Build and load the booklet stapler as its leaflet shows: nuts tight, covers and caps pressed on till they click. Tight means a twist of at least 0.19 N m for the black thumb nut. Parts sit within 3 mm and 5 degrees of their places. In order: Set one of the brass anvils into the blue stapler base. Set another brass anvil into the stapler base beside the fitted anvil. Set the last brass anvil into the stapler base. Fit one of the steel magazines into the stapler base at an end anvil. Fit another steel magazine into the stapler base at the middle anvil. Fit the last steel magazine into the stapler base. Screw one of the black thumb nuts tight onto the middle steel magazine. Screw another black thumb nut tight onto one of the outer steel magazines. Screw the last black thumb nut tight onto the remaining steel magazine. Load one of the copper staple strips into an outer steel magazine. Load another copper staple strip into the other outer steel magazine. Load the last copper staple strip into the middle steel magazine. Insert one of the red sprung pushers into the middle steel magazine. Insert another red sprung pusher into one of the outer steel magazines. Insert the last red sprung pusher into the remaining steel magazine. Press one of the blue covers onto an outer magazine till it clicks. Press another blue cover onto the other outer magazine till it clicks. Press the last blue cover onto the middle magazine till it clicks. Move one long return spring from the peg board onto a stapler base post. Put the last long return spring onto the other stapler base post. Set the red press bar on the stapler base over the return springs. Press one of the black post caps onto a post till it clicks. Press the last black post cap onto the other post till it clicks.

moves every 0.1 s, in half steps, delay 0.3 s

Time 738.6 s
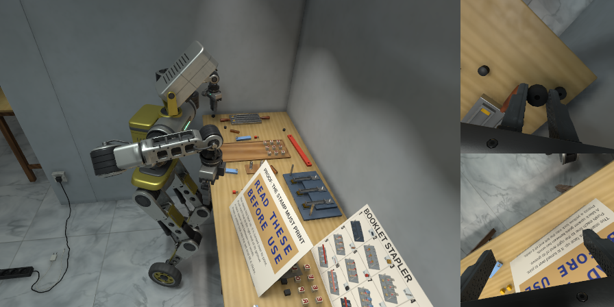C538 R492672419500600500522500598110e422626402 L484726649500600500440500580024e414668632

B500500492
B500500484
B500500476
R498500499 B500500468
B500500460
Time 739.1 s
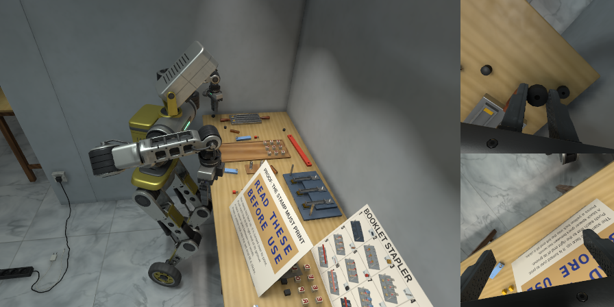C538 R490672418500600500523500597110e421626402 L486726648500600500441500581024e415668632

B500500452
L502500499 B500500446
B500500440
B500500435
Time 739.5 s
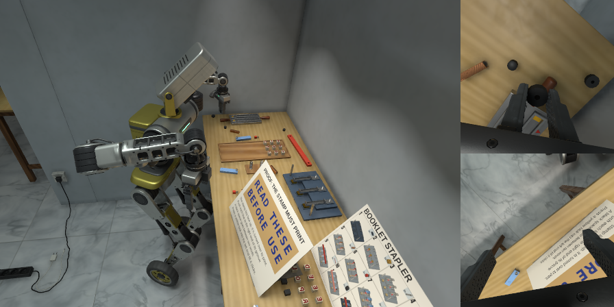C538 R478672413500600500534500594110e410627404 L499726641499600500450500587024e426668633

R498500500 B500500431
B500500427
B500500423
B500500421
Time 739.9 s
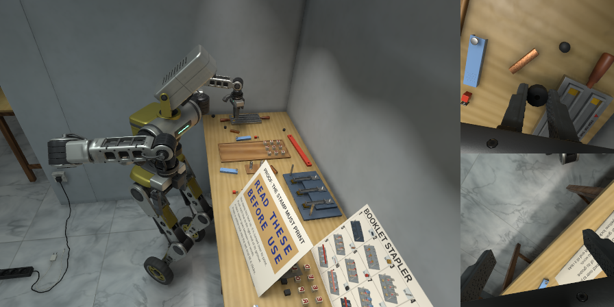C538 R457672406500600500551500586110e389627410 L522726626499600500467500595024e447668633

B500500420
B500500419
B500500420
B500500421
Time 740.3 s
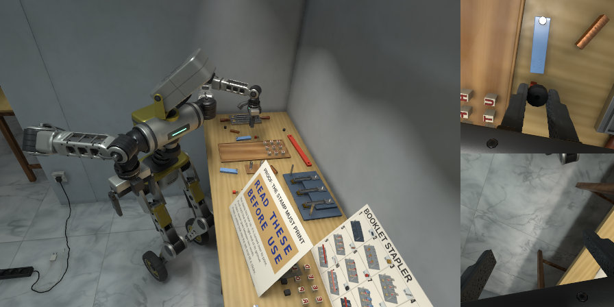C538 R429672403500600500570500572110e364627423 L545726602499600500491500600024e473668626

B500500423
B500500426
B500500430
B500500435
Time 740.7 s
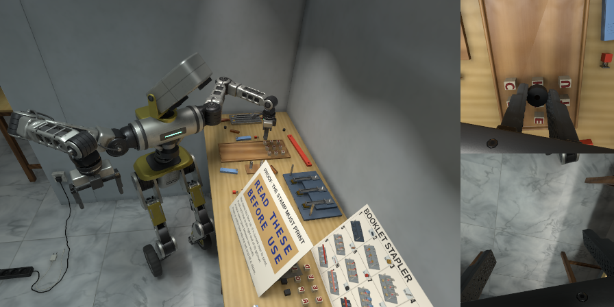C538 R401672408500600500585500552110e343627443 L561726572499600500516500599024e498668613

L500500500499500498500 B500500440
B500500446
B500500453
R502500499 B500500460
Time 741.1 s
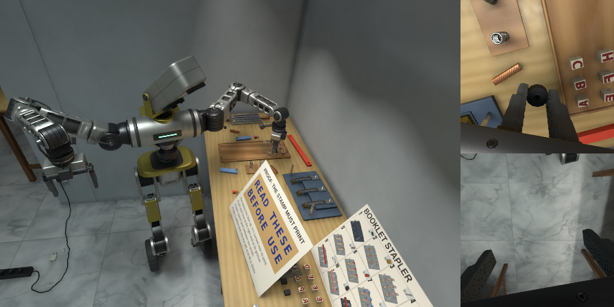C538 R378672417500600500594500533110e328627464 L570726544500600500536500593024e517668596

L501500501 B500500467
B500500475
B500500483
R501500499 L500500503 B500500492
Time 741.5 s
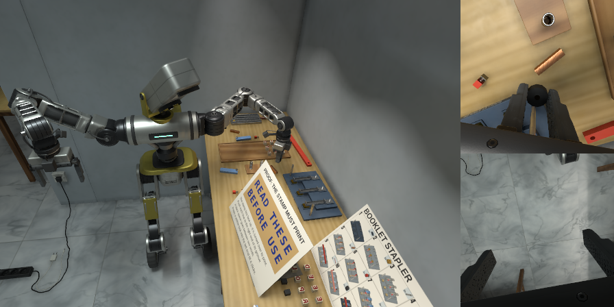C538 R365672425500600500598500520110e321627481 L572726525500600500549500587024e527668583

hold
hold
hold
L500498500
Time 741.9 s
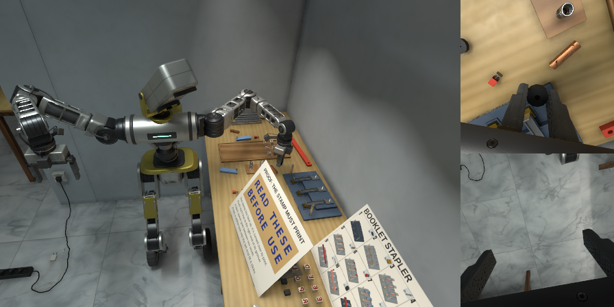C538 R361672428500600500599500515110e319626487 L572726519500600500552500585024e530668578

L504492498500498500500
L510484495500492500500
L525480488500486500500
L542478478500478500500
L560482468500466500500
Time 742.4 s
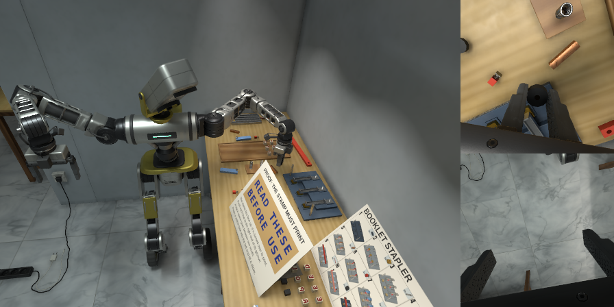C538 R361672428500600500599500515110e319626487 L572726519500600500552500586024e530668578

L575488460500452500500
L587494455500440500500e564502437
L593496452500432500500e564504428
L592500454500432500500e556504427
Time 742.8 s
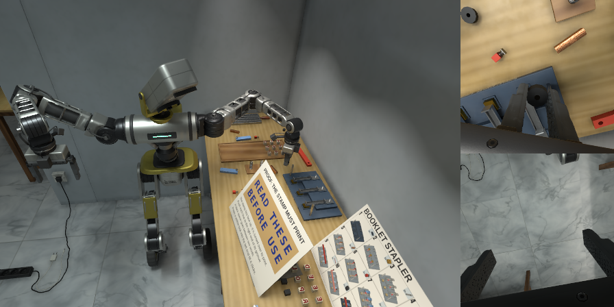C538 R361672428500600500599500515110e319626487 L581721515500600500536500593024e538666572

L586504457500434497500e551506427
L579512461500442497500
L571518465501450499500
L560526471501458499500
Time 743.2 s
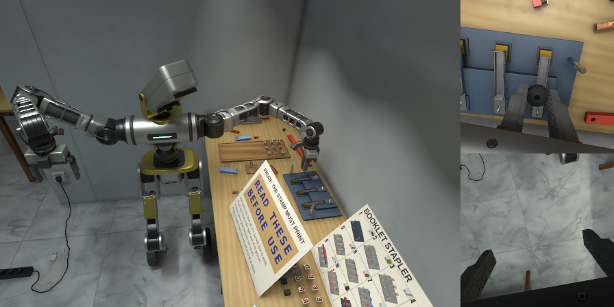C538 R361672428500600500599500515110e320627487 L601720505498600500488500599024e552666557

L550532475500466497500
L538538483500472497500
L526542489501478499500
L514536494500486500500
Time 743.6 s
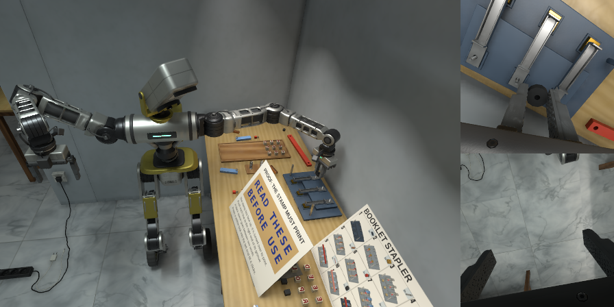C538 R361672428500600500599500515110e319626487 L616724497499600500450499587024e560667541

L506526497
L503512500
hold
hold
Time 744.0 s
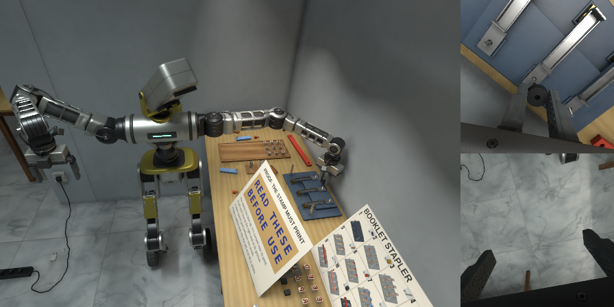C538 R361672428500600500599500515110e319626487 L622733494499600500436499577024e562668532

L501502496
L502504491
L501508493
L500510497
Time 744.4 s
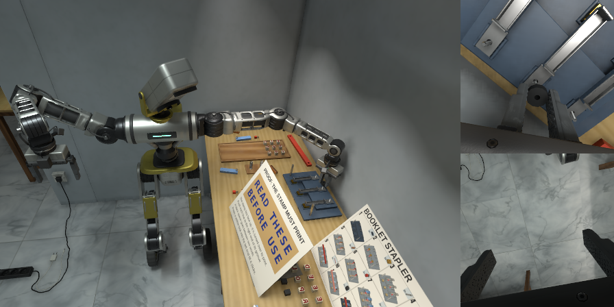C538 R361672428500600500599500515110e319626487 L622734493499600500436500577024e562668532

L500510500
L500510500
hold
L500508500
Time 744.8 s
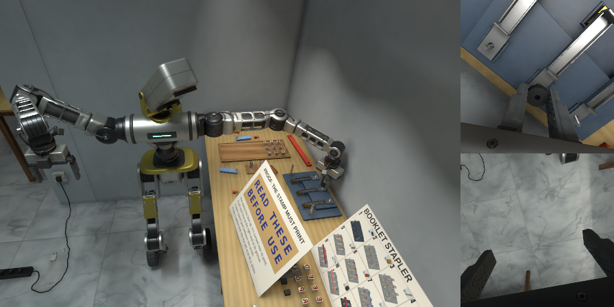C538 R361672428500600500599500515110e319626487 L623736492499600500436500577024e563668530

hold
hold
L500504500
L500508500
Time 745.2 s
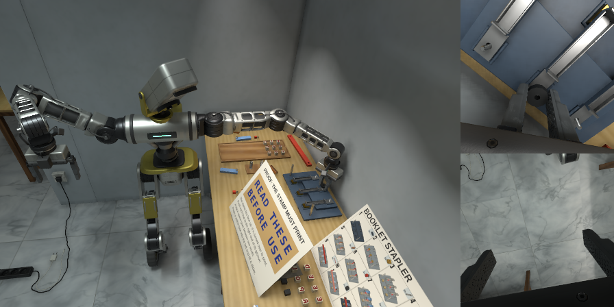C538 R361672428500600500599500515110e319626487 L623737492499600500436500577024e563668530

L500510500
L500510500
hold
L501502499
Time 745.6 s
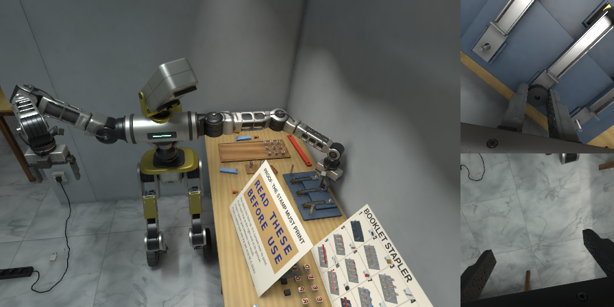C538 R361672428500600500599500515110e319626487 L623738492499600500436500577024e563669530

hold
hold
L501502499500526500500
L501502499500556500500
L501502499500576500500
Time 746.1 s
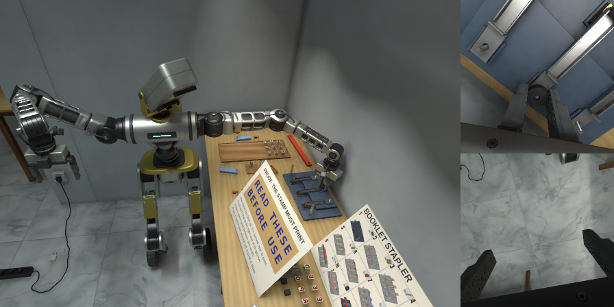C538 R361672428500600500599500515110e319626487 L622739493499600500436500577024e563669529

L500502497500586500500
L500504497499590499500
L500504497499590499500
L500502497500582500500
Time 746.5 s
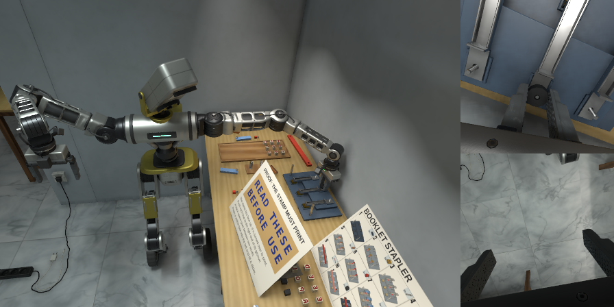C538 R361672428500600500599500515110e319626487 L622739493499600500475500597024e563669529

L500502497500568500500
L500502497500540500500
hold
hold
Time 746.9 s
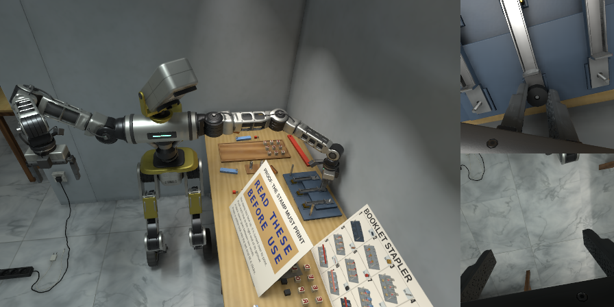C538 R361672428500600500599500515110e319626487 L622739493499600500537500593024e563668529

L500502497500502500510
L500502497500502500507
hold
hold
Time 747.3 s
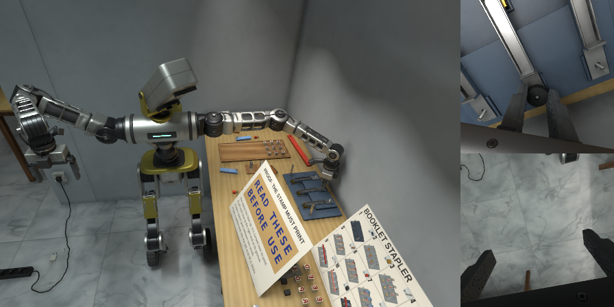C538 R361672428500600500599500515110e319626487 L622739493499600500547500588024e563668529

L499500501500494500500
L500492503500468500500
L501484501499440499500e499502510
L501484501500418497500e498504511
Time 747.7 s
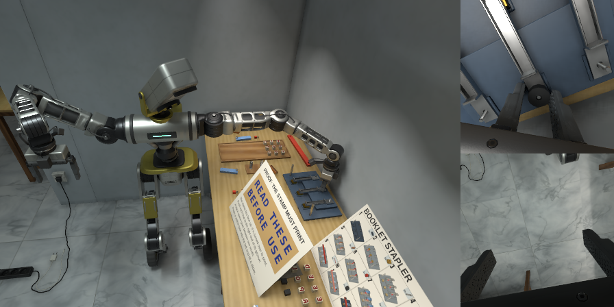C538 R361672428500600500599500515110e319626487 L622739492499600500547500588031e563668529

L500488500500406500500e499502507
L500498500500400500500e500500500
L500506500500400500500
L500514500500412500500
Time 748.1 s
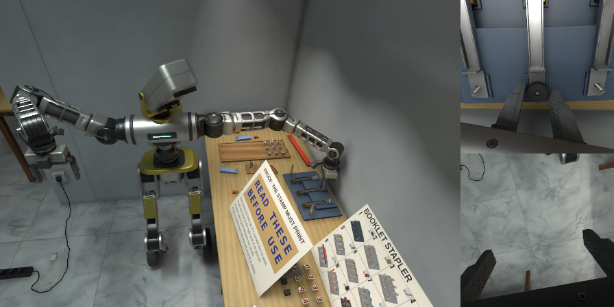C538 R361672428500600500599500515110e320627487 L623737492501600500499500600031e563669531

L500516500500428500493
L500510500500458500500
L500504500500486500493
hold
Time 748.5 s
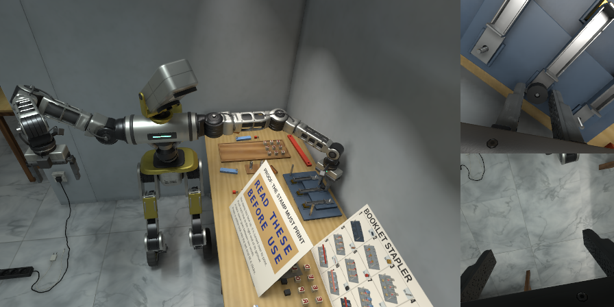C538 R361672428500600500599500515110e320627487 L623738493500600500435500576031e563669530

L500504500500506500500
L500504500500532500500
L500504500500562500500
L500504500500584500500
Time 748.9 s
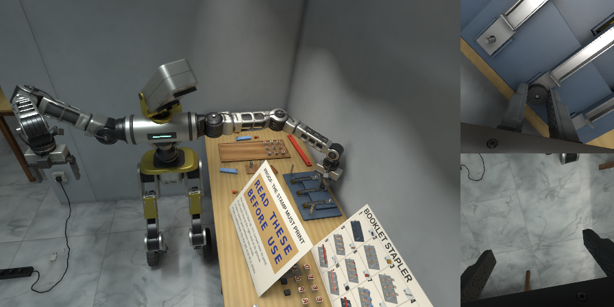C538 R361672428500600500599500515110e320627487 L623739493500600500426500567025e563669530

L500504500500596500500
L500504500500602500500
L500504500500602500500
L500504500500592500500
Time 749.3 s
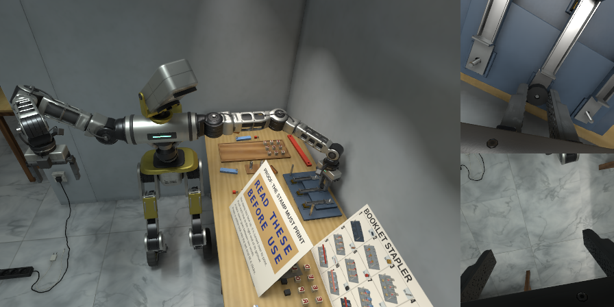C538 R361672428500600500599500515110e320627487 L622739493500600500466500594025e563669530

L500504500500576500510
L500504500500546500506
hold
L500500500500504500500
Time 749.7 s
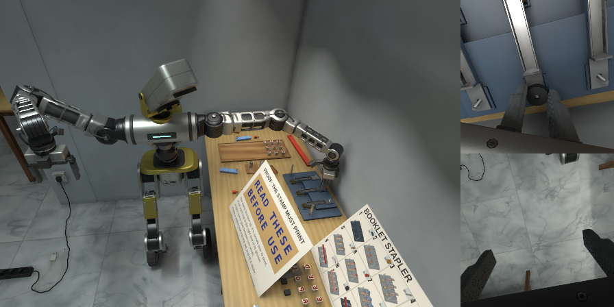C538 R361672428500600500599500515110e320627487 L622739493500600500535500594025e563668530

L500498500500496500500
L500492500500470500500
L500486500500440500500
L500486500500418500500
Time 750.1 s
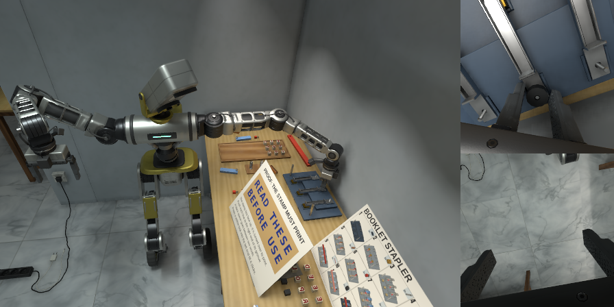C538 R361672428500600500599500515110e320627487 L622739493500600500547500588031e563668530

Re500498500 L500490500500406500500e500506503
L500498500500400500500
L500506500500400500500
L500514500500412500500
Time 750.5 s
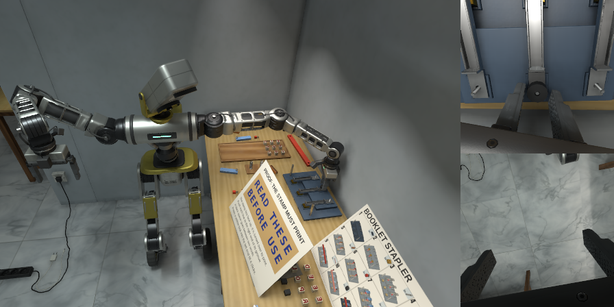C538 R361672428500600500599500515110e320627487 L622737493500600500499500600031e563668531

L500516500500428500493
L500512500500458500500
L500506500500486500493
hold
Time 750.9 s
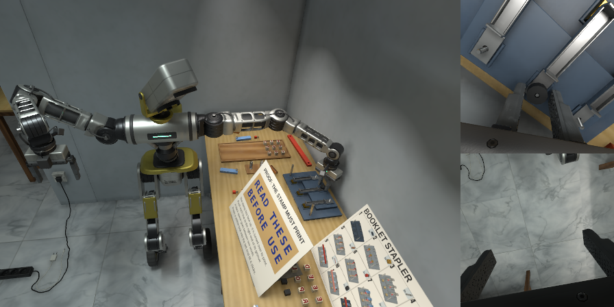C538 R361672428500600500599500515110e320626487 L622738493500600500435500576027e563669530

L500504500500506500493
L500504500500532500504
L500504500500562500500
L500504500500584500500
